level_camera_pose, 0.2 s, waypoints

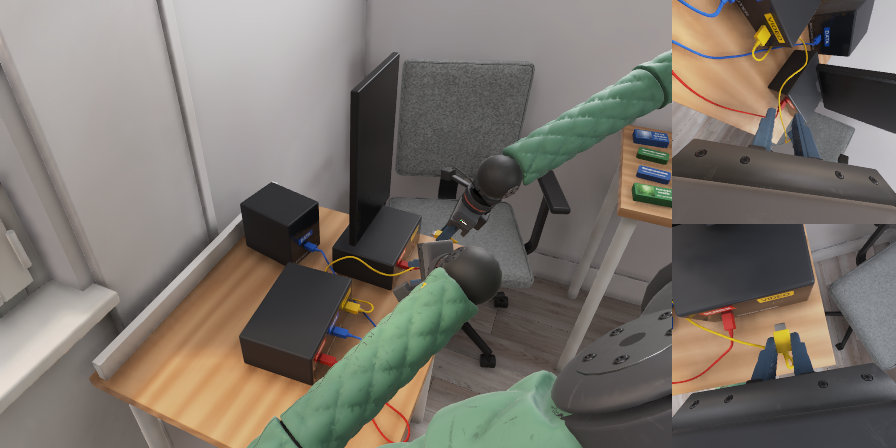R 243 753 892, -39 90 19, 43 0 90, 20. L 146 671 684, -25 67 70, -10 -74 66, 24. Base. Camera 1596, -1 63 78, 100 1 0
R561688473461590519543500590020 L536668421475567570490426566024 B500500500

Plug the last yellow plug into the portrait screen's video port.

R559692474460590519543500590000 L537668421476567570490426567024
